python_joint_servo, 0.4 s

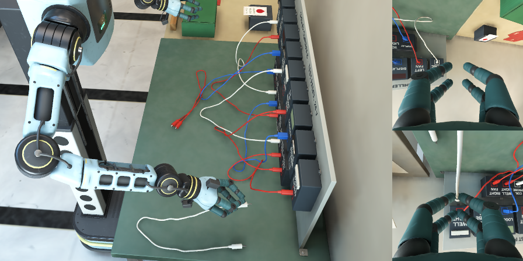R joints -14 66 -13 98 31 -12 -57, 532 -424 176, 84 9 -53, -11 99 0, 3, tips 19 -11 130, 19 9 130, -19 6 130, -19 -7 130. L joints 7 99 -76 136 -45 -71 46, 357 421 228, 87 32 -37, -34 94 1, 18, tips 18 18 131, 19 -17 131, -19 -17 131, -19 17 131. Torso joints 901. Base. Camera 465 -967 1112, -5 64 -76, 100 8 0
right.servo_j([-0.237, 1.153, -0.225, 1.708, 0.544, -0.215, -0.992])
right.gripper.move(0.003)
right.move_thumb(0.019, -0.011, 0.130)
right.move_index(0.019, 0.009, 0.130)
right.move_middle(-0.019, 0.006, 0.130)
right.move_ring(-0.019, -0.007, 0.130)
left.servo_j([0.125, 1.730, -1.324, 2.368, -0.782, -1.238, 0.801])
left.gripper.move(0.018)
left.move_thumb(0.018, 0.018, 0.131)
left.move_index(0.019, -0.017, 0.131)
left.move_middle(-0.019, -0.017, 0.131)
left.move_ring(-0.019, 0.017, 0.131)
torso.move(0.901)
base.move(0.000, 0.000, 0.000)

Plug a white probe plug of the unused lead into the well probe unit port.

right.servo_j([-0.114, 0.908, -0.172, 1.951, 0.323, -0.659, -0.938])
right.gripper.move(0.000)
right.move_thumb(0.018, -0.006, 0.129)
right.move_index(0.019, 0.004, 0.128)
right.move_middle(-0.019, 0.001, 0.128)
right.move_ring(-0.019, -0.001, 0.128)
left.servo_j([0.125, 1.730, -1.324, 2.367, -0.781, -1.236, 0.801])
left.gripper.move(0.019)
left.move_index(0.019, -0.018, 0.131)
left.move_middle(-0.019, -0.017, 0.132)
